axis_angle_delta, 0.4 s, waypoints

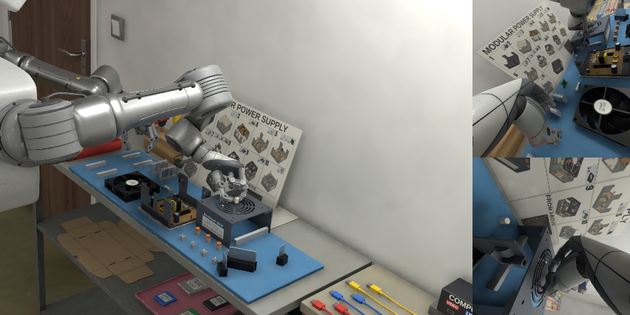R 667 -166 102, -21 -74 -64, 96 -27 0, 0, tips 18 40 122, 20 61 124, 7 48 68, -11 47 61. L 635 259 109, 0 0 -100, -78 63 0, 44, tips 14 -21 134, 25 -81 135, 7 -81 136, -11 -43 71. Base. Camera -435 -1270 922, 64 65 -41, 74 -67 9

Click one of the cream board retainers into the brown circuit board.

right position: 0.0 0.0 -0.6; thumb: 0.5 1.5 -0.6; index: 0.2 -1.3 -0.7; ring: 0.0 0.0 0.0
left position: 0.0 -0.1 0.0; gripper: 4.4; thumb: 0.0 0.0 0.0; index: 0.0 -0.1 0.0; middle: 0.1 -0.1 0.0; ring: 0.0 0.0 -0.1
base: 0.0 0.0 0.0
